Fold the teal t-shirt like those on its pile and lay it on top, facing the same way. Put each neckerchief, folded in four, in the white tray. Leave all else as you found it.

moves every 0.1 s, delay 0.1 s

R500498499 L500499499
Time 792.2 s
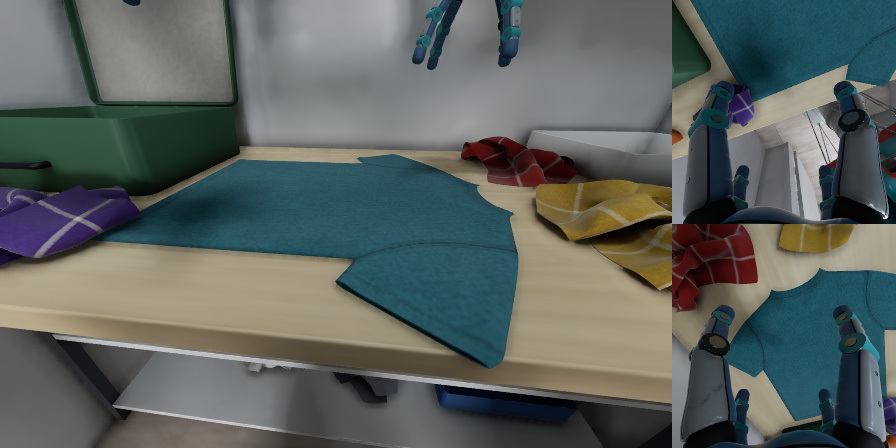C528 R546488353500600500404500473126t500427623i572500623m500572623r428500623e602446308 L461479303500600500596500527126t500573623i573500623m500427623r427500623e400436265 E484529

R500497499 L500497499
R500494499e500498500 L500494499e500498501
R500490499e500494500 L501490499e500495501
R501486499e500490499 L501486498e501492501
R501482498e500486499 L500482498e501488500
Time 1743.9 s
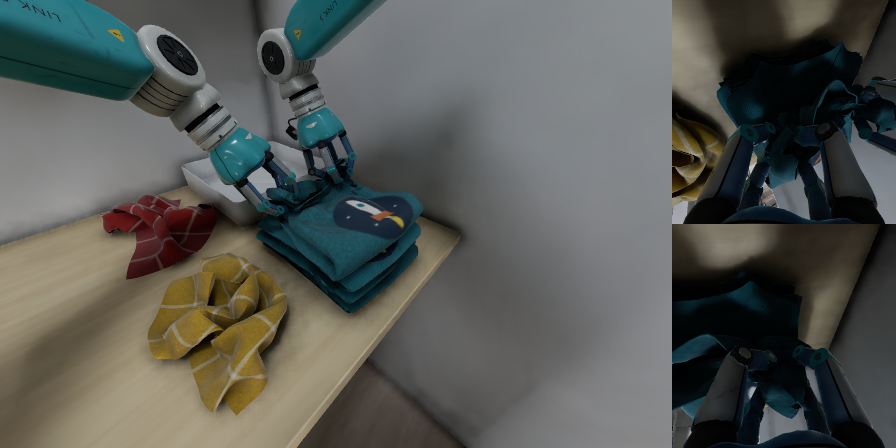C536 R503550357539591487592461500006t500489619i508500619m500509620r490500620e533468324 L481550334554584507508487599008t500511619i507500618m500489620r491500620e431481265 E472536

hold
hold
hold
Rt500514490i476500481m500475480r526500480 Lt500486491i478500484m500526480r524500481
Rt500496500i498500497m500497496r504500496 L499498499t500504500i500500498m500505496r503500496
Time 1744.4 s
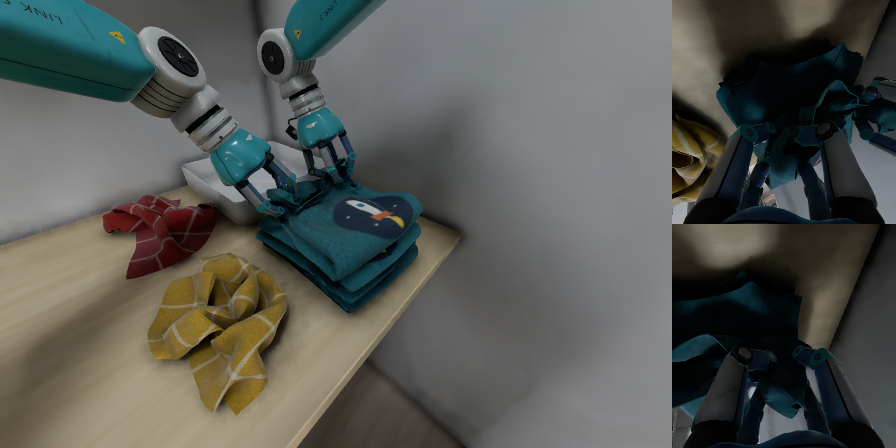C536 R503550357539591487592461500006t500489619i508500619m500509620r490500620e533468324 L481550334554584507508487599008t500511619i507500618m500489620r491500620e431481265 E472536

R500498500500500501500t500473504i527500504m500526503r476500503e499497499 L499498500t500526504i528500505m500476503r475500503
R499498501501500501500t500467504i537500504m500536503r465500503 L499498501500500501500t500531504i538500505m500466503r464500503
R499498501501500501500t500469502i538500503m500536503r463500502 L500499500501500501500t500530502i538500503m500464501r462500502
R499499500501500501500t500485500i521500500m500520501r480500500 L499498500501500502500t500515500i520500500m500480500r479500500
R499498501501500502500t500496500i507500500m500508500r493500500 L498498501t500505500i507500500m500493500r493500500
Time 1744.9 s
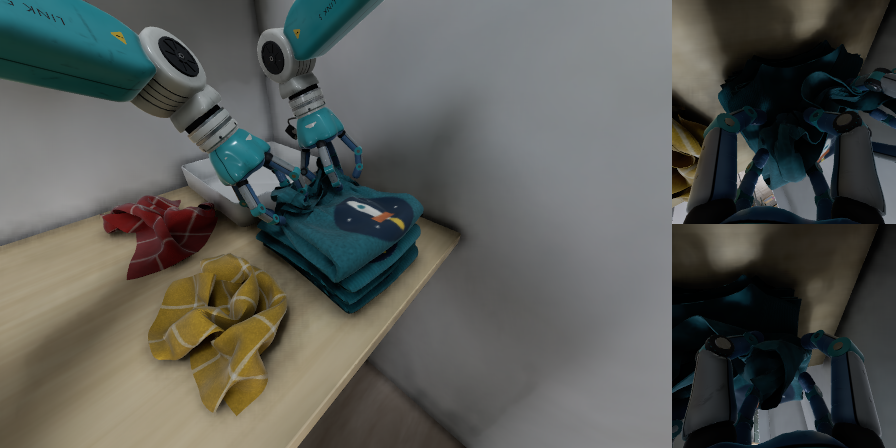C536 R502551357538592487592462499067t500458623i539500624m500538623r461500624e533467324 L481551334553584507508487599066t500541623i539500624m500461623r461500623e432481265 E472536

R499498501m500501500 L499498501501500501500
R500498501501500501500 L499498500501500501500m500501500
R499498500501499501500 L498498500501500501500
R499498501501500501500 L498498500501500501500
R499498501501500501500 L499498500501500502500
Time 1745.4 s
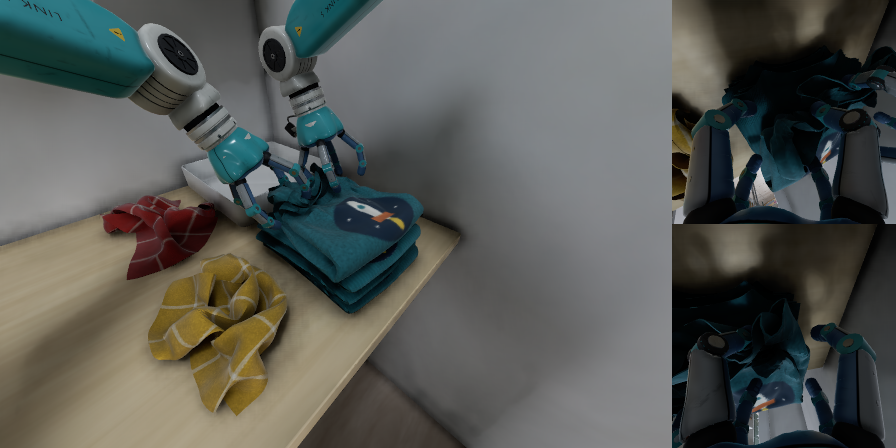C536 R502550358535593489593464499078t500454623i546500623m500546623r454500623e534467324 L480551335551585508509485599078t500546623i546500623m500454623r454500623e431480265 E472536

R499498500501500502500 L499498501
R499498500 L499498501501500501500
R499498501501500501500 L499498500501500501500
R499498501501500501500 L498498500501500502500
R499498501501500501500 L499498500
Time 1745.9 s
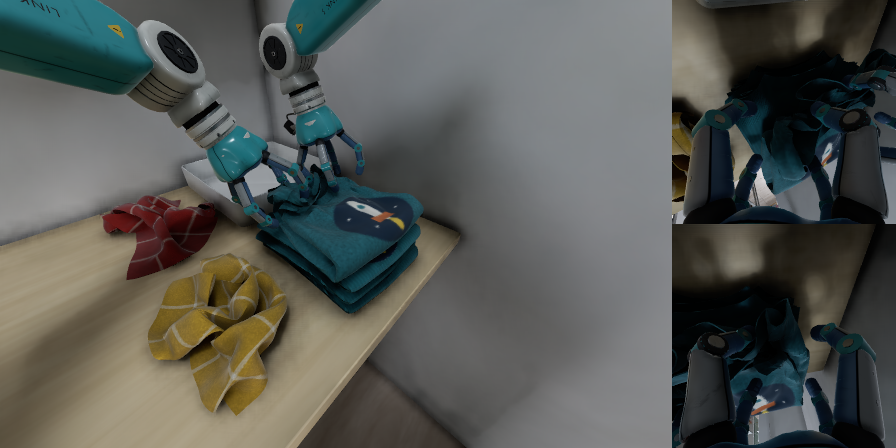C536 R501550359533594490594466499078t500454623i546500623m500546623r454500623e534466324 L479550335549586509509484598078t500546623i546500623m500454623r454500623e431480265 E472536

R499498501501500502500 L499498500501500501500
L499498500501500501500
R500498500501500501500 L499498500501500501500
R500498500 L500498500
R500498500 L499498500
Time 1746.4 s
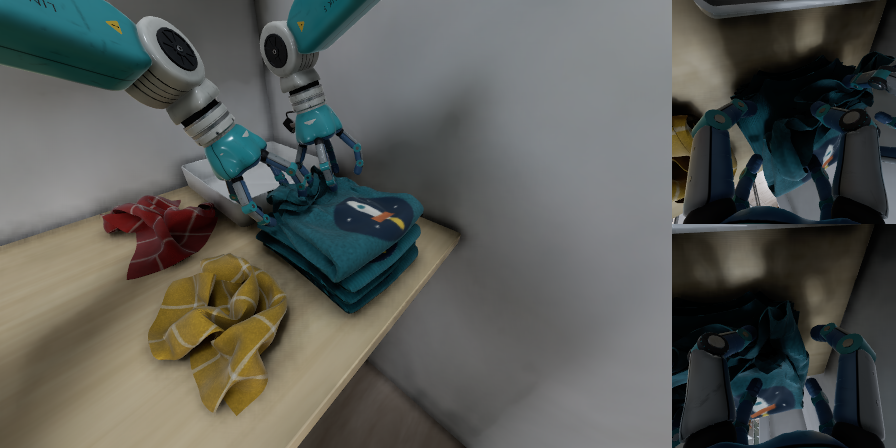C536 R500550360531595492595469498078t500454623i546500623m500546623r454500623e535465325 L478550336547587511510483598078t500546623i546500623m500454623r454500623e431479265 E472536

hold
hold
hold
R500494500500500501500 L500494500501499501500
R499489501 L499489500501499502500
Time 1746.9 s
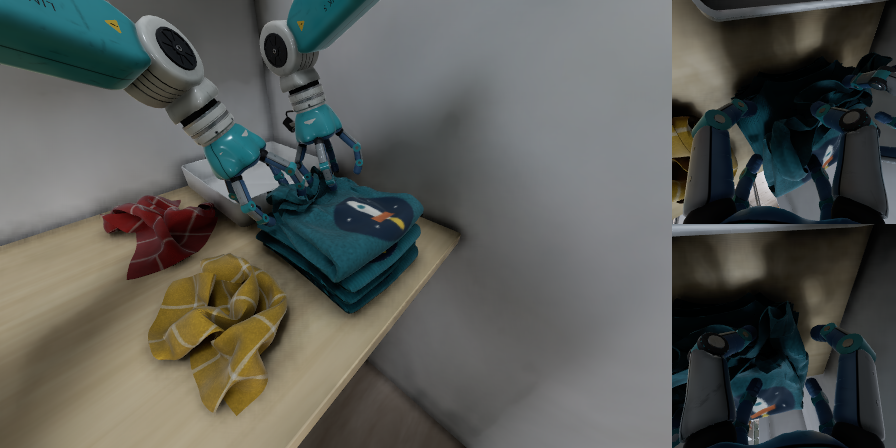C536 R500550360531595492595469498078t500454623i546500623m500546623r454500623e535465324 L477550336547587511510483598078t500546623i546500623m500454623r454500623e431479265 E472536

R500484502501500502500 L498484500
R500481501501499503500 L499481500501500502500
R501478500501499503500 L500478498501500504500
R502477498502500504500 L500476497502500505500
R504476496503500505500 L503476494502499505500
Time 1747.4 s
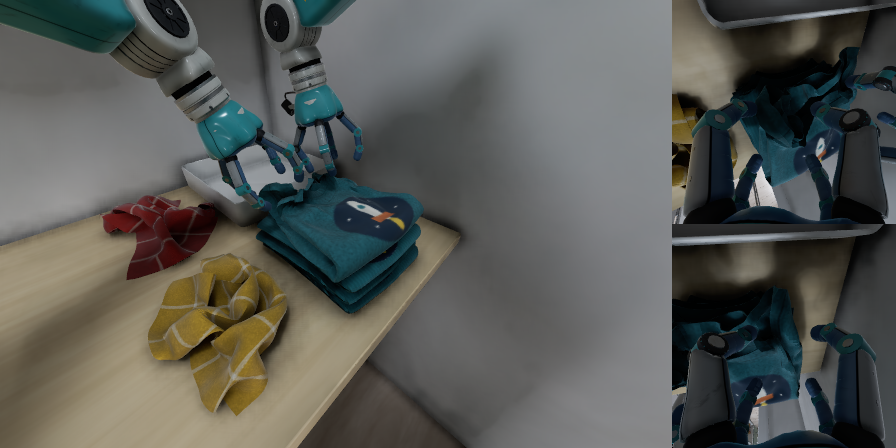C536 R500542361527596493596473499078t500454623i546500623m500546623r454500623e538459325 L477542336543589513510481598078t500546623i546500623m500454623r454500623e428471265 E472536

R506477493503499506500 L506477492502499506500
R508479491503499506500 L507479490503499506500
R509482490503500505500 L507482489502499505500
R507486491502500503500 L507486490501500504500
R506490493501500502500 L506490492501500503500e505483498
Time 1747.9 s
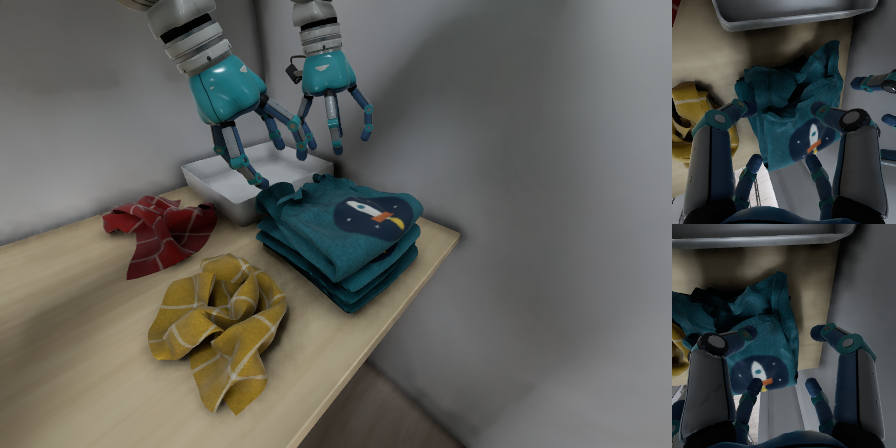C536 R503531358517599499598483498078t500454623i546500623m500546623r454500623e550445326 L479531332533593518510478597078t500546623i546500623m500454623r454500623e426455264 E472536

R504495495e505492498
R501497498500500501500
hold
hold
R501499499 L501498499
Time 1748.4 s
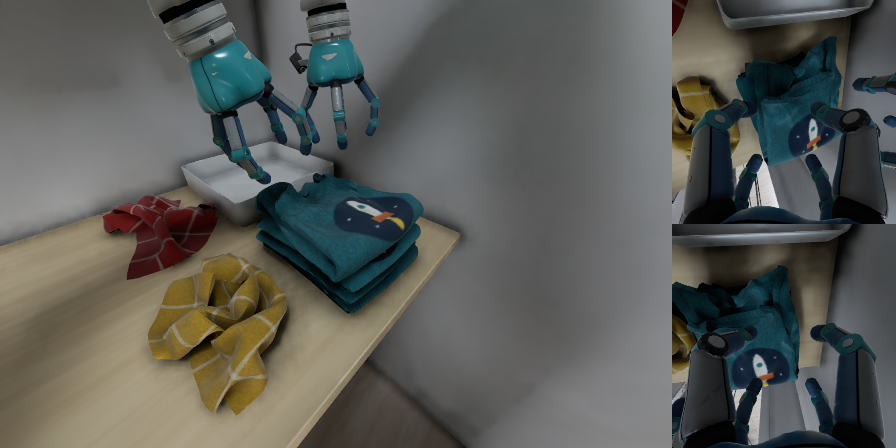C536 R504529356515599500599485498078t500454623i546500623m500546623r454500623e553441326 L480529331531593519510477597078t500546623i546500623m500454623r454500623e428451264 E472536

hold
hold
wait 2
Le497506501
Le494510501
Rt500506500i494500500m500494500r506500500 L500500499501500501500t500494500i494500500m500506500r506500500
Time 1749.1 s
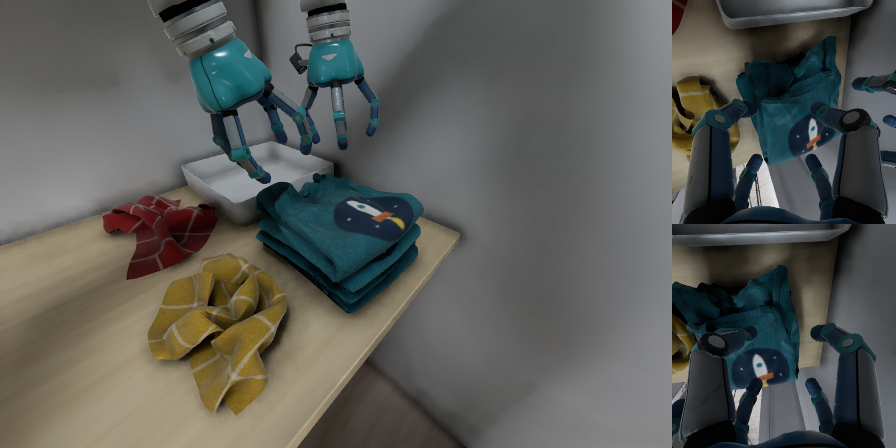C536 R504529356515599500599485498078t500454623i546500623m500546623r454500623e553441326 L480529331531593518511477597078t500546623i546500623m500454623r454500623e427451264 E472536

R498500500500499502500t500512500i488500500m500488500r512500500 L500501500501499502500t500488500i488500500m500512500r512500500
R496502501500499504500t500512500i488500500m500488500r512500500 L501503501501498504500t500488500i488500500m500512500r512500500e506502502
R495505502500499506500t500512500i488500500m500488500r512500500 L500505502501496507500t500488500i488500500m500512500r512500500
R493507503499498507500t500502499i496500499m500497499r503500499 L500508503501495508500t500498500i497500500m500503500r503500500
R492508503499498508500t500511497i484500495m500485496r516500495 L500509504502495509500t500490497i485500495m500514496r515500496
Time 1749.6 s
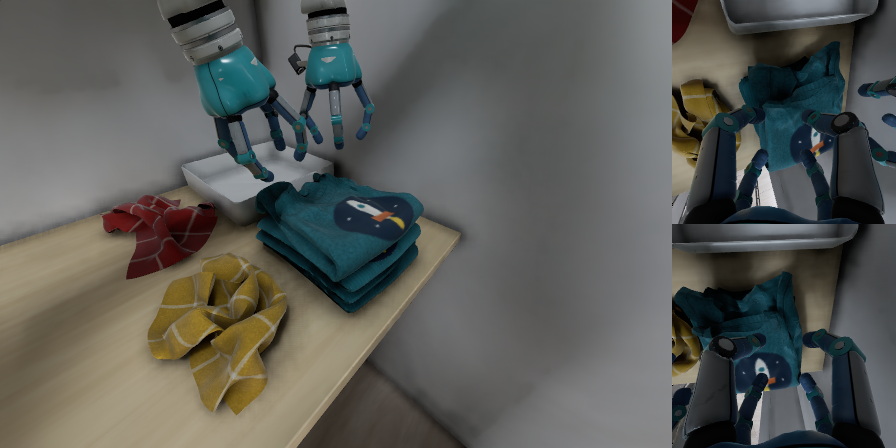C536 R502530357510600500600490499053t500467623i534500624m500534623r466500624e554442326 L480531331524595521509477597053t500533623i534500624m500466623r466500623e429453265 E472536

R493508503499498508500t500504500i495500500m500495500r505500500 L500509502502495509500t500496500i495500500m500504500r505500500
R496504501r503500501 L500504500501497506500m500504500r504500500e508504502
R499500499500500502500t500506499i492500498m500492498r508500498 Lt500492498i488500497m500512497r512500497e497508501
R499499499t500503501i498500501m500498501r502500501 L499500500t500497501i497500501m500502501r502500501
R498504500500499504500t500505499i493500498m500493498r507500498 L500505501501499503500t500495499i493500498m500505499r506500499e503507501
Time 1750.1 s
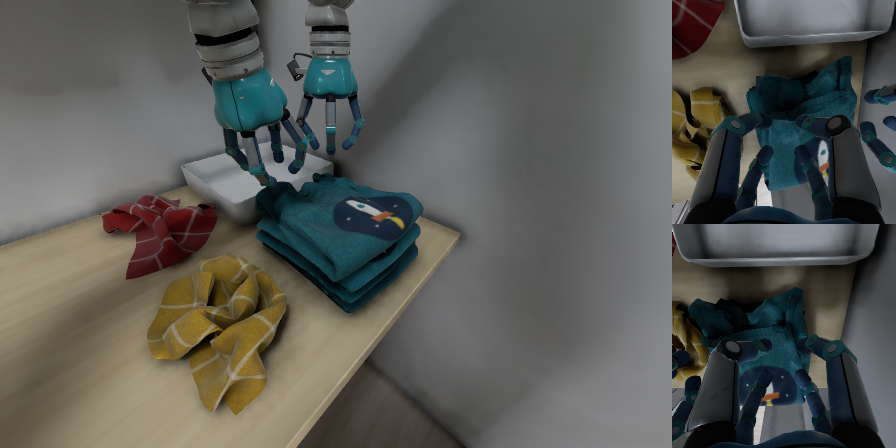C536 R499534358499600499600501502037t500474623i525500622m500525622r475500622e556446327 L479535333511596524505476597036t500525623i524500623m500476622r476500622e434454266 E472536

R497509501499498506500t500511496i484500494m500485494r515500494 L501510502501498505500t500490496i486500494m500513495r514500494
R497512502499499504500t500499500i502500501m500502501r498500501 L501511502501498503500t500502500i503500501m500498501r498500501
R496512502 L500510502t500505502
R496511500t500493503m500509504 L499510502r490500504
R498510500 L500509501e500512501
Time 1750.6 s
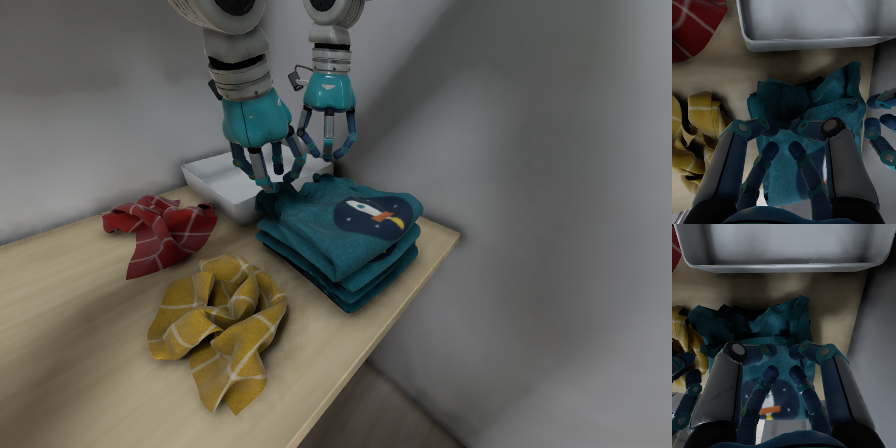C536 R497539359494600498600507503027t500479622i519500622m500520622r480500622e556451329 L479540334507597525504475597027t500521622i519500622m500481622r481500622e437458266 E472536

R499508500 L501507500e498512501
R500505500 L500504500e498509501
Le499504500
R500500499 L501499499
R500498499
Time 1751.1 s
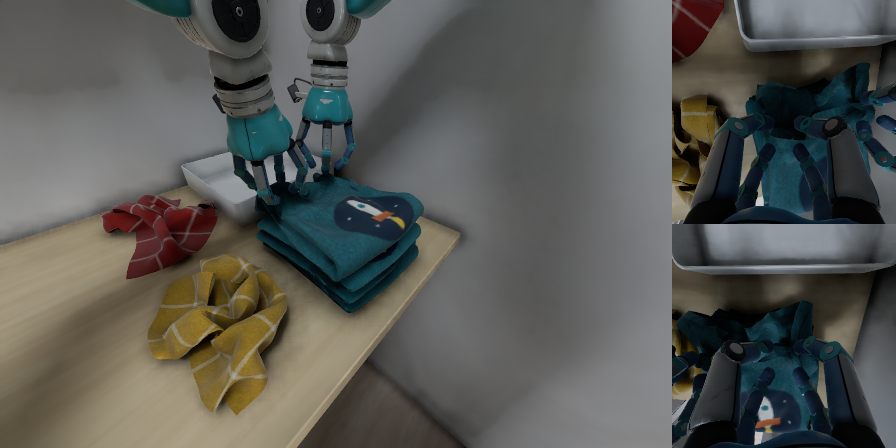C536 R496543359494600498600506503034t500476623i523500623m500523623r476500623e555453329 L479543335507597525504474597033t500524623i523500623m500477623r476500623e437463267 E472536

hold
hold
Lt500501500i501500500m500499500r499500500
R501500499 L501500498
R502502498 L502502498i501500500
R502504498 L503503497
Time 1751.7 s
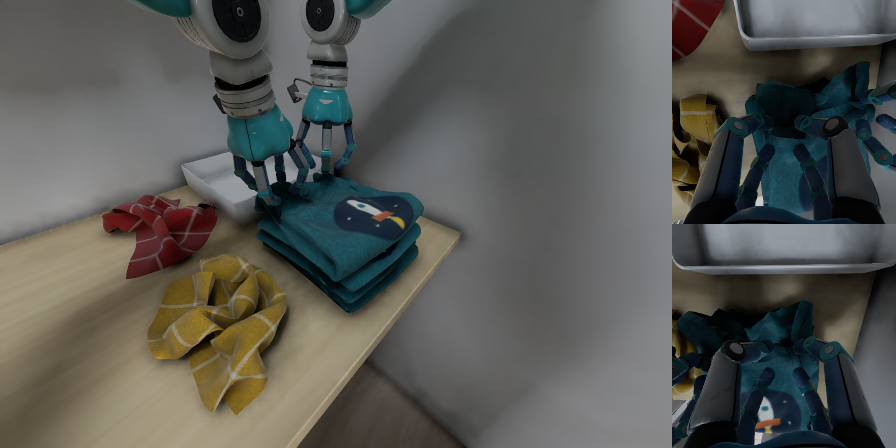C536 R496544359494600498600507503034t500476623i523500623m500523623r476500623e555453329 L479544335507596525504474597035t500525623i524500623m500476623r476500623e437463267 E472536

R502505498 L504505497
R502506498 L503506498
R501507498 L501507498
R500507499 L500507499
R500506499 L501506499e500511501
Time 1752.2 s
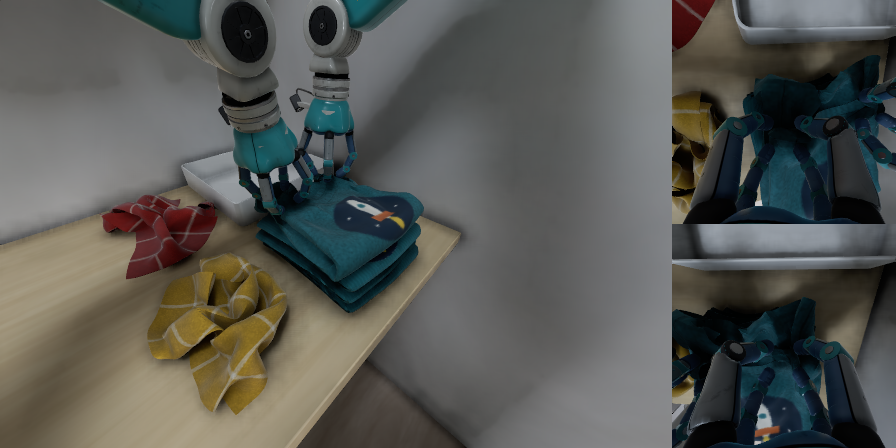C536 R497548358494600498600506503034t500476623i523500623m500523623r476500623e554455329 L480548334507597525504475597035t500525623i524500623m500476623r475500623e438465267 E472536

R500504499 L501505499
R500502500 L500504499
R501501499
R501499499
hold
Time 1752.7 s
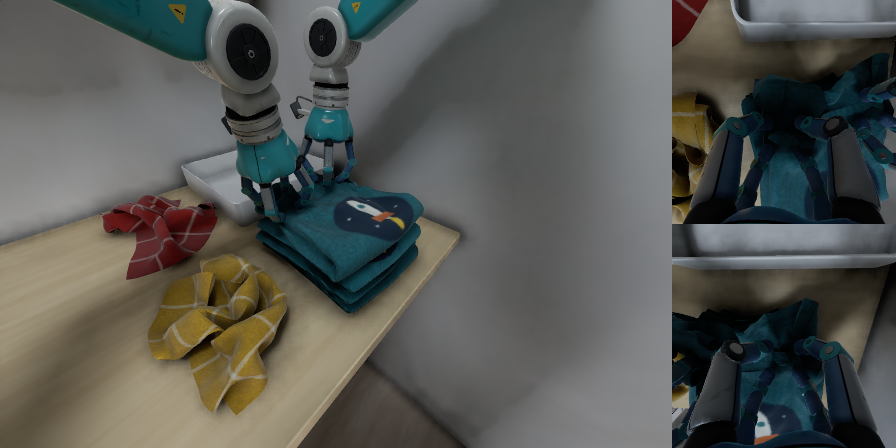C536 R497550358494600498600507503034t500476623i523500623m500523623r476500623e554458329 L480550334507597525504474597035t500525623i524500623m500476623r475500623e438469267 E472536

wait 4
R500499500t500506500i495500500m500495500r505500500 L500498500t500495500i495500500m500504500r505500500
R499500500 L499498500
R498500500t500506500i495500500m500495500r505500500 L499499500t500495500i495500500m500504500r505500500
R498499501t500506500i495500500m500495500r505500500 L498499501t500495500i495500500m500504500r505500500
R499500501t500506500i495500500m500495500r505500500 L499499501t500495500i495500500m500504500r505500500
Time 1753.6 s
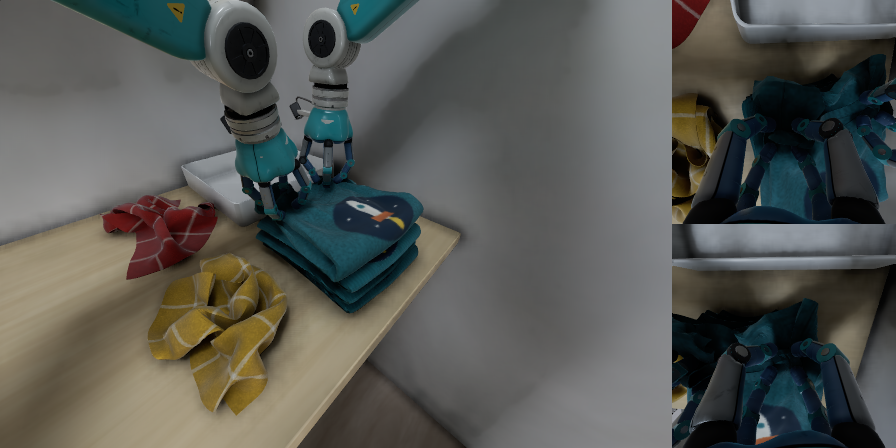C536 R496551359494600498600506503024t500482623i519500623m500519623r480500623e553458329 L480550334507596525504474597027t500520623i520500623m500479623r480500623e437469267 E472536

R499500500t500506500i495500500m500495500r505500500 L499499500t500495500i495500500m500504500r506500500
R498500500t500506500i494500500m500494500r505500500 L499499500t500495500i494500500m500505500r506500500
R498499501t500506500i494500500m500494500r505500500 L498498501t500495500i494500500m500505500r506500500
R499499501t500506500i494500500m500494500r506500500 L499498501t500495500i494500500m500505500r506500500
R499499501t500506499i494500499m500493499r506500499 L499498501t500495500i494500500m500505500r507500500
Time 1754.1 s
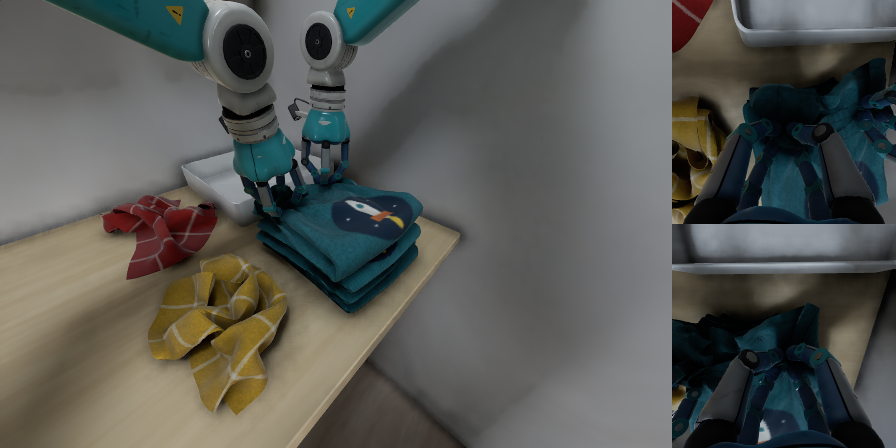C536 R495551360494600498600506503008t500491624i512500624m500512624r487500623e552459329 L479550335507597525504474597014t500513623i513500624m500485623r487500624e437469267 E472536

Rt500507499i493500499m500493499r507500499 Lt500494500i494500499m500505500r507500499
Rt500508499i493500499m500492499r508500499 Lt500494499i493500499m500506499r508500498
Rt500503499i491500501m500491501 Lt500493499i492500500m500507499r511500500
Ri490500500m500489500r504500498 Lt500497498i491500501m500507499r510500500
Rt500512494i484500494m500484494r513500493 Li489500499m500508499r505500497
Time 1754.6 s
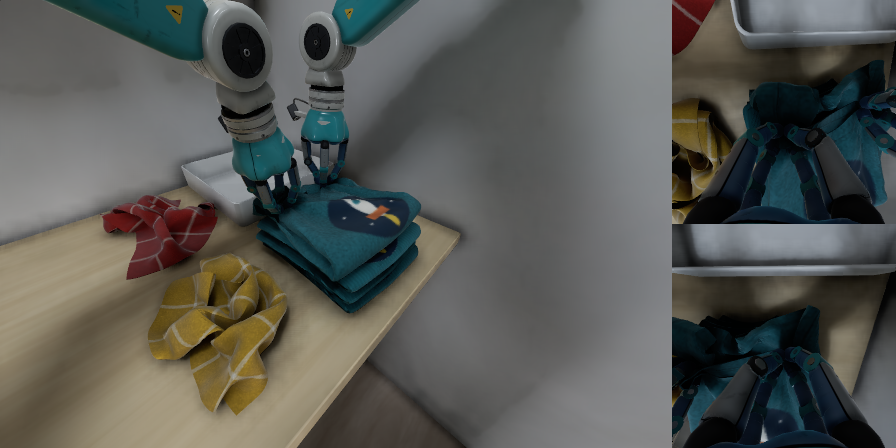C536 R495551360494600498600507503003t500493626i509500626m500509627r489500626e552460329 L479550335507597525504474597007t500509625i509500626m500488625r489500627e437470267 E472536

Rt500523486i473500478m500471478r528500481 Lm500511500
Rt500532477i464500462m500461462r539500467 Lt500495498i491500496m500512499r508500495
Rt500534472i461500456m500458454r541500461 Lt500485492i474500485m500522485r527500486
Rt500533473i462500459m500458456 Lt500476484i460500470m500535468r541500472
Lt500469475i452500455m500542454r551500457
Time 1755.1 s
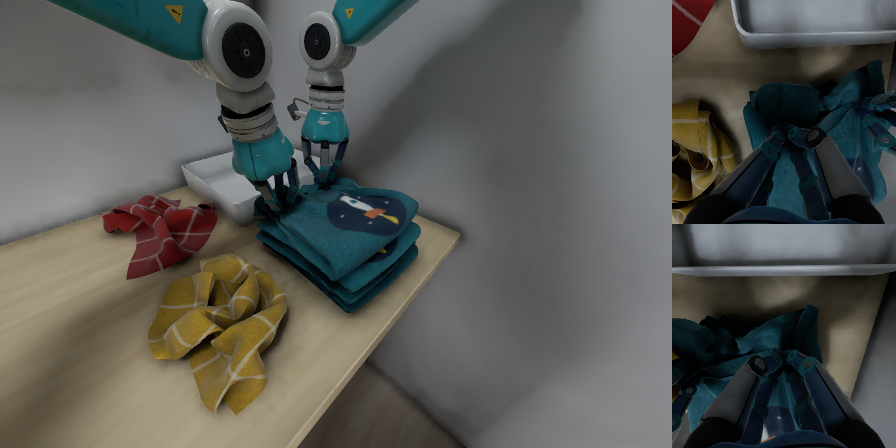C536 R495551360494600498600507503000t500494625i505500625m500506627r492500624e552460329 L478550335507597525504474597005t500508624i506500628m500490629r490500627e437469267 E472536

Rr539500462 Lt500471476m500542457
Li455500457m500536463r551500455
R500498500 L500498499
R500497501 L499498500501500501500t500473478m500535465r551500454
R500496502 L497497500502500501500
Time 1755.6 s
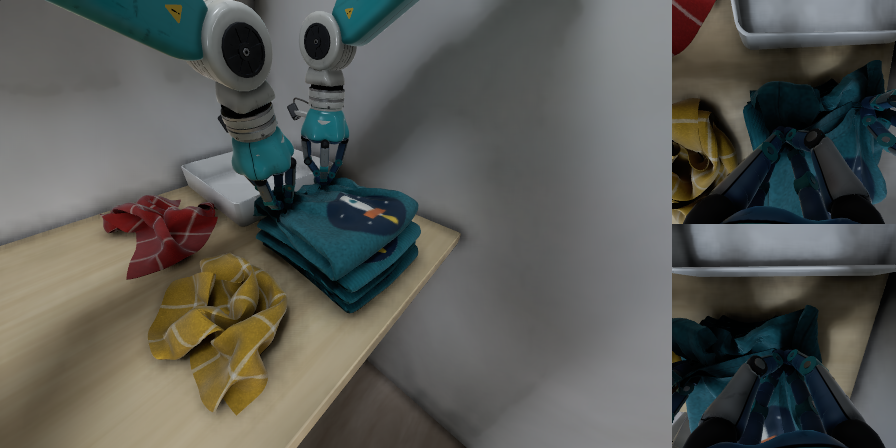C536 R495551360494600498600507503000t500494625i505500625m500506626r492500624e552460329 L478550336507596525504474597000t500505623i503500627m500495623r490500629e437469267 E472536

R500495502 L497496500502500501500
R499494502 L497495501503500501500
R499493503 L497495501503500501500
R499494502 L497495500
R500496501 L498496500501499501500
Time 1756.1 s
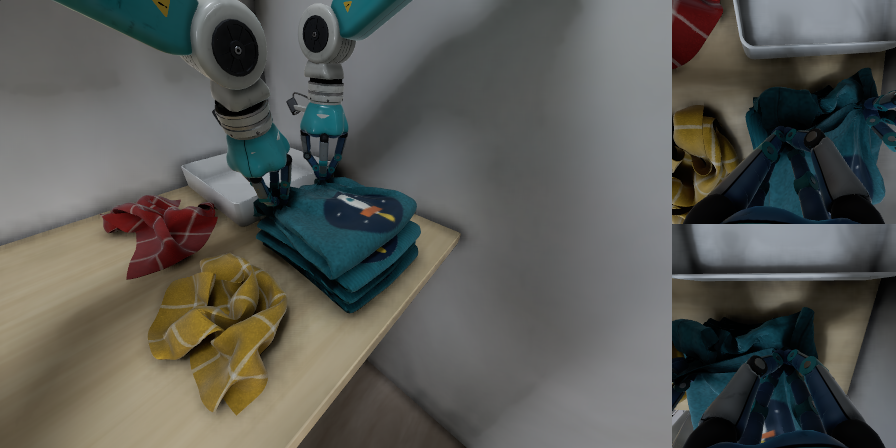C536 R494549362494600498600506503000t500494625i505500625m500506626r492500624e551459329 L477549336505595530505470595000t500505623i504500627m500495623r490500629e436467267 E472536

hold
R500498500 L500499499
hold
hold
hold
hold
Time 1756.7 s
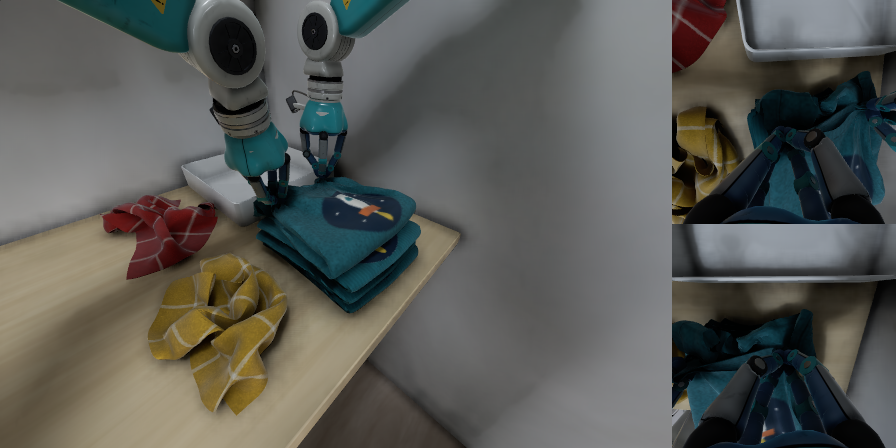C536 R494549363494600498600507503000t500494625i505500625m500506626r492500624e551459329 L476548336504595530504469595000t500505623i504500627m500495623r490500629e436466267 E472536

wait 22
Ri462500460
hold
hold
hold
hold
hold
hold
hold
hold
hold
hold
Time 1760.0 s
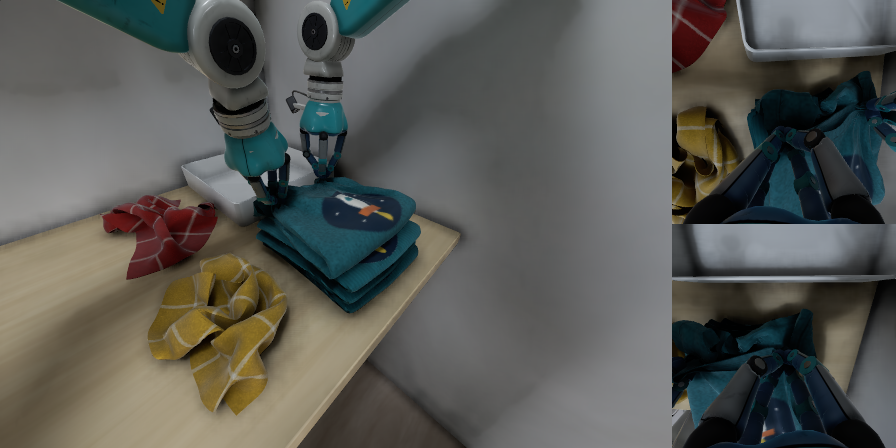C536 R494549362494600498600507503000t500494625i505500625m500506626r492500624e551459329 L476548336504595530504469595000t500505623i504500627m500495623r490500629e436466267 E472536

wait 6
R500498501 L499498500501500500500
R500499503 L497498500502500500500
R500500504 L495499501502500501500
R499500505 L495500501502500501500
R499501505 L495500501503500501500
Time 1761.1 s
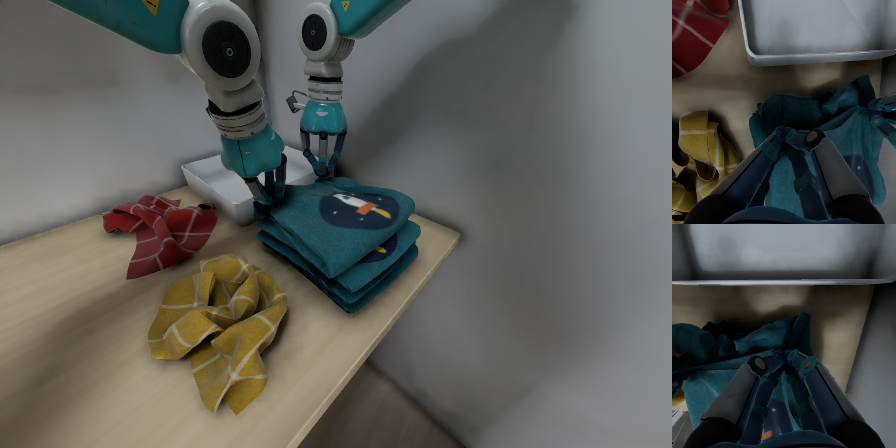C536 R494549364494600498600506503000t500494625i505500625m500506626r492500624e551460329 L474548337503594533504467594000t500505623i504500627m500495623r490500629e435465267 E472536

R499502504 L494501501503500501500
R500503503 L496502501502500501500
R501504502 L498503500502500501500
R501505501 L499504499
R500505500 L499505499501500500500
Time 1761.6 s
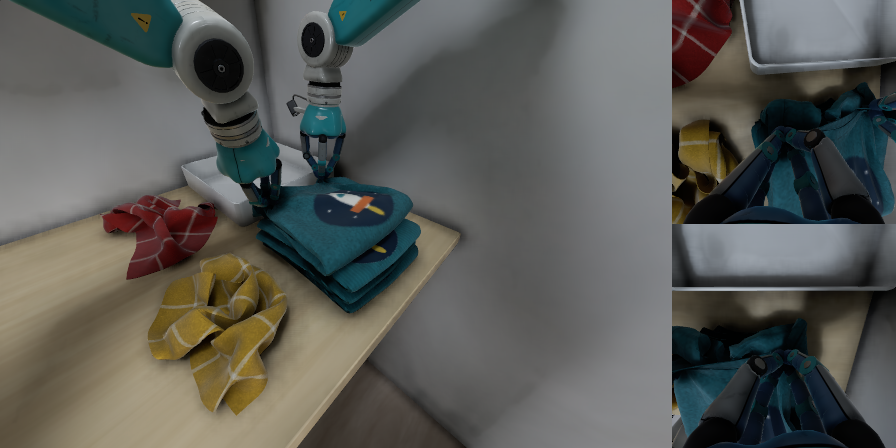C536 R494551366494600498600507503000t500494625i505500625m500506626r492500624e549463329 L472550338502593537505463593000t500505623i504500627m500495623r490500629e434465266 E472536

R500504500 L499505499
R501503500 L500503500
hold
hold
L500499499
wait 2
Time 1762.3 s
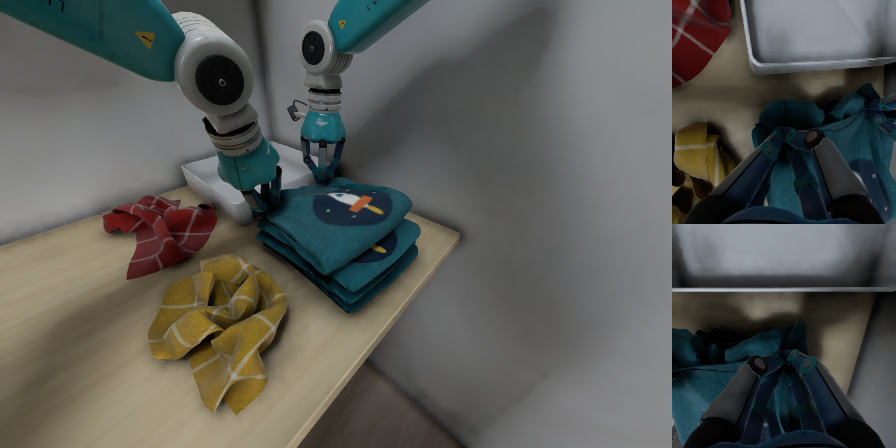C536 R494553367493600498600507503000t500494625i505500625m500506626r492500624e548465329 L472552338502593537505463593000t500505623i504500627m500495623r490500629e434467267 E472536

Rt500530476i465500466m500462464r536500466 L500499499t500476480i458500462m500533468r548500459
Rt500512490i483500485m500480484r519500484 Lt500491491i476500480m500516485r529500478
R500499500t500491497i510500497m500507495r493500497 Lt500513499i501500493m500490497r503500491
Rt500482499i521500499m500523499r482500499 Lt500519500i522500496m500479500r483500495
Rt500482499i524500500m500523498r480500500 Lt500522502i526500497m500476502r481500495
R500498499t500484500i517500501m500517500 Lt500516502i525500499r479500497
Rt500493500i507500500m500506499r493500501 Lt500505501i511500500m500493501r491500499
